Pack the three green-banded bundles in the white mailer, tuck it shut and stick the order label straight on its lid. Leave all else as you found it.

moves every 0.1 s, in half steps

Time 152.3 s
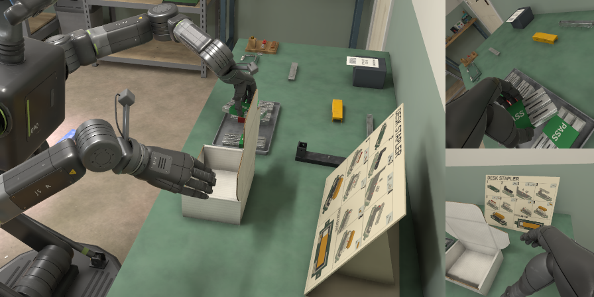C534 R484653456514577562598500478096t515488623i521606624m504606625r487607622l472604602e384648407 L521683581508599494442500418050t516485624i520420625m504420625r487420621l472424609e460635628

L475482439500540500500
L474488435500540500500t499472493
L473490433501540502500
L475490432501538502500
L477490432500538500500
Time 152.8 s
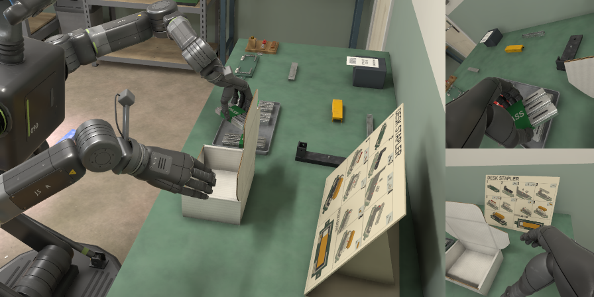C534 R484653456514577562598500478096t515488623i521606624m504606625r487607622l472604602e384648407 L514680565506600492418500443050t515485624i520420625m504420625r487420621l472424609e460633626

L478492429498540501500e502492490
L480496430500540500500
L482496429500540500500
L483498427500540500500
L486498428498540501500
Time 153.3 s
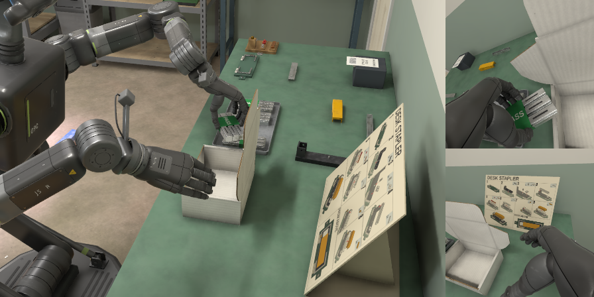C534 R484653456514577562598500478096t515488623i521606624m504606625r487607622l472604602e384648407 L508678547503600491403500475050t515486624i520420625m504420625r487420621l472424609e462632621

L487498427498540501500e505498482
L489500426500540500500
L489500426500538500500
L488504418500538500500
L486504408500536500500
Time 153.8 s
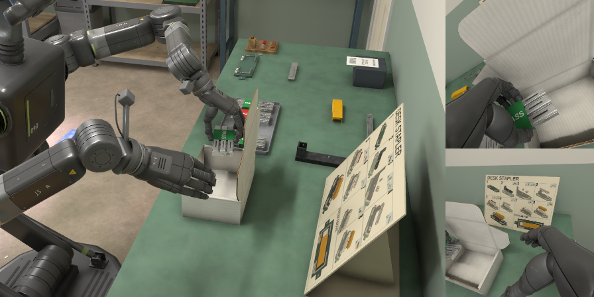C534 R484653456514577562598500478096t515488623i521606624m504606625r487607622l472604602e384648407 L505678529499599490400500510050t515486624i520420625m504420625r487420621l472424609e464633613

L485512395500524500500e512502429
L487516396500512500500e509500422
L491512430
hold
hold
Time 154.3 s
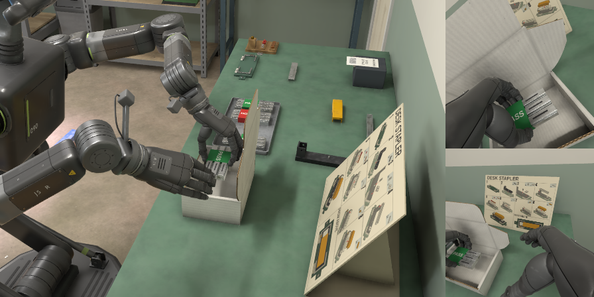C534 R484653455514577562598500478096t515488623i521606624m504606625r487607622l472604602e384648407 L501681509498600491402500522050t515485624i520420625m504420625r487420621l472424609e466634597

hold
hold
hold
L501500497
L502502495
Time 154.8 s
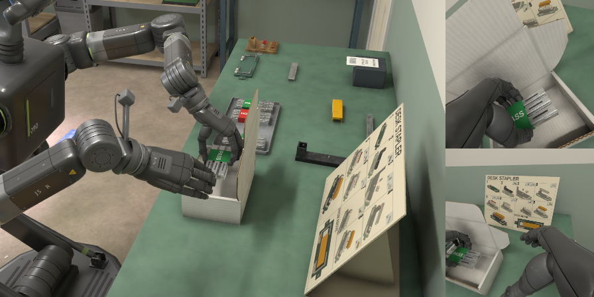C534 R484653456514577562598500478096t515488623i521606624m504606625r487607622l472604602e384648407 L502681510498600490402500521050t515485624i520420625m504420625r487420621l472424609e466634597

hold
L503502497
hold
hold
L502536499
L502574499
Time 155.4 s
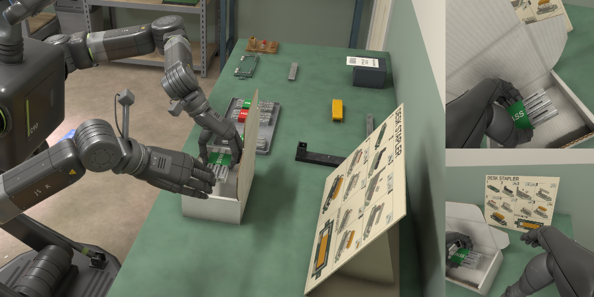C534 R484653456514577562598500478096t515488623i521606624m504606625r487607622l472604602e384648407 L502686510498600491402500521050t515485624i520420625m504420625r487420621l472424609e467635597

L502598499498500501500
L504592498e505544507
L502572499e502530505
L501546497t501479497i500512499m500507499r500503500
L500522496t500493500i500504500m500502500r500501500
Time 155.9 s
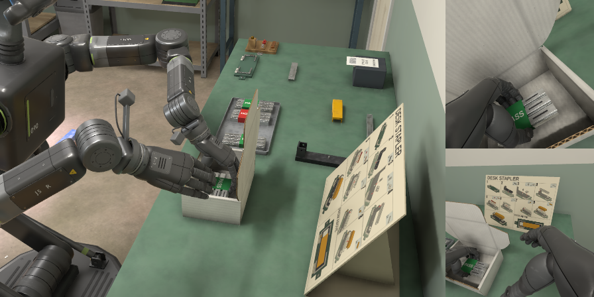C534 R484653456514577562598500478096t515488623i521606624m504606625r487607622l472604602e384648407 L502704510498599489402500521051t515486624i520420625m504420625r487420622l472424609e468645597

Lt500501500i500499500m500499500r500499500l500499500
Lt500501500r500498500l500498500
Lt500501500i500498500m500498500r500497500l500497500
Lt500501500i500497500m500497500r500497500l500497500
Lt500505499i500495500m500495500r500496500l500495500
Lt500503500i500497500m500497500r500498500l500493500
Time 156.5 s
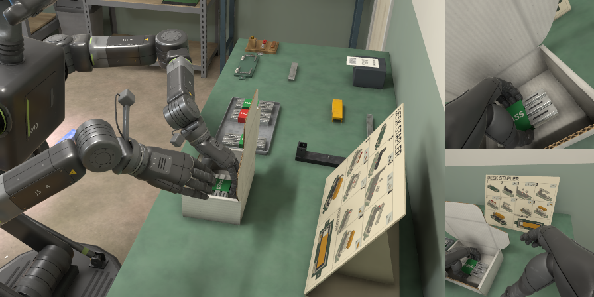C534 R484653456514577562598500478096t515488623i521606624m504606625r487607622l472604602e384648407 L502704510498599489402500521059t514490624i520416625m504416625r487416621l472420609e468646597

Li501500500m500499500
Lt501499500m500501500l501496500
Li500501500
hold
hold
L502458499l500501500
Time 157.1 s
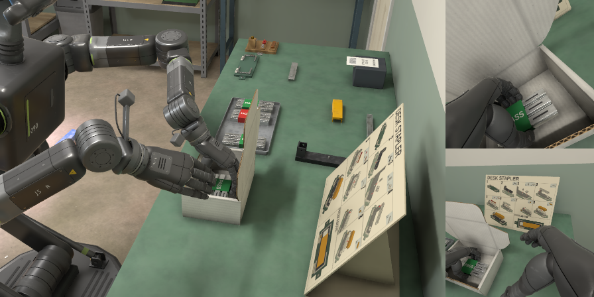C534 R484653456514577562598500478096t515488623i521606624m504606625r487607622l472604602e384648407 L502704510498599490402500521060t515491624i521416625m504416625r487415621l473413609e468646597

L502418499500498500500
L500402504500488500500e494444507
L495418513501476502500e493446503
L497432523501466502500
L499448533501460502500
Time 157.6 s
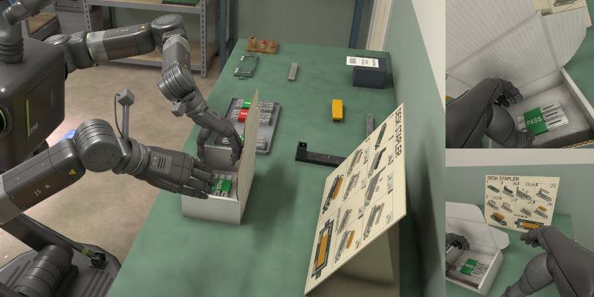C534 R484653456514577562598500478096t515488623i521606624m504606625r487607622l472604602e384648407 L501684513499599489400500507060t515491624i521416625m504416625r487415621l473414609e467634598

L505466546501458502500
L510480557499458503500
L514492566498458501500
L515500570501458502500e495492537
L516506572501460502500e495494537
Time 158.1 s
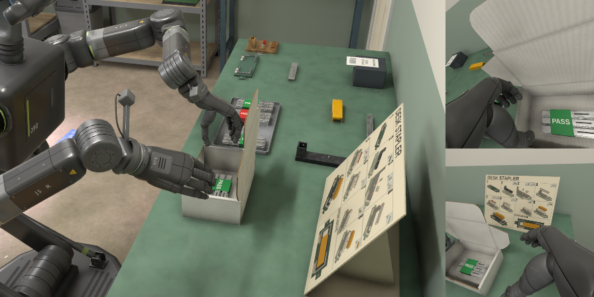C534 R484653456514577562598500478096t515488623i521606624m504606625r487607622l472604602e384648407 L504679530502599488406498467060t515491624i521416625m504416625r487415621l473414609e465631603

L517504573501458502500e494496540
L517506573499458503500e495502537
L516502572499458503500e493500538
L518506571501460502500
L520506570501458502500
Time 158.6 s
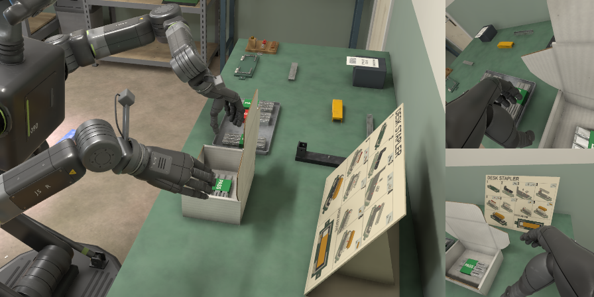C534 R484653456514577562598500478096t515488623i521606624m504606625r487607622l472604602e384648407 L508679547505599488422497438060t515491624i521416625m504416625r487415621l473414609e464631612

L525506568501458502500
L531508565501458502500e494494520
L538510557501460502500e494486511
L545512552499458503500e497492503
L543518544499458503500e504508494
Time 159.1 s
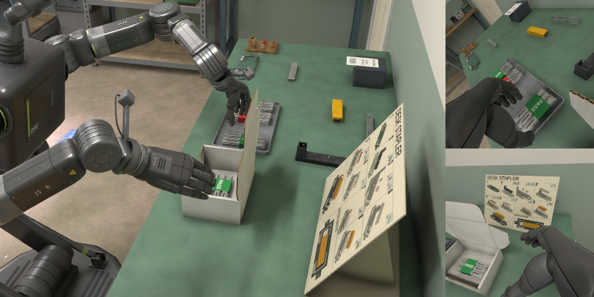C534 R484653456514577562598500478096t515488623i521606624m504606625r487607622l472604602e384648407 L516682563507599490450495414060t515491624i521416625m504416625r487415621l473414609e463631615

L539528535501460502500e506516489
L529546522500460500500e510526483
L518552512500462500500
L509540505500474500500
hold
